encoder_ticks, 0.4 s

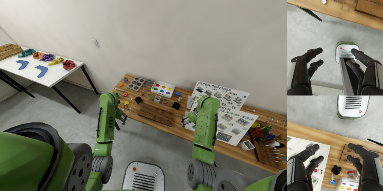R joints 11 -35 86 59 125 143 20, 433 -264 224, 0 1 -100, -6 100 1, 74, tips 18 -49 147, 18 41 147, -18 41 147, -18 -41 147. L joints 9 -40 74 80 116 153 -163, 387 246 213, 0 0 -100, 0 -100 0, 73, tips 18 48 147, 18 -41 147, -18 -41 147, -18 41 147. Torso joints 813. Base. Camera 108 12 875, 63 10 -77, 16 -99 0
2174,1654,3029,2715,3466,3671,2275,74,18,-49,147,18,41,147,-18,41,147,-18,-41,147,2152,1598,2886,2964,3366,3787,189,73,18,48,147,18,-41,147,-18,-41,147,-18,41,147,813,0,0,2048

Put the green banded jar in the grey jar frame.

2346,1664,3025,2688,3494,3626,2113,61,18,-44,147,18,36,147,-18,36,147,-18,-36,147,2152,1599,2887,2962,3365,3787,190,43,18,33,147,18,-23,147,-18,-23,147,-18,23,147,813,0,0,2048
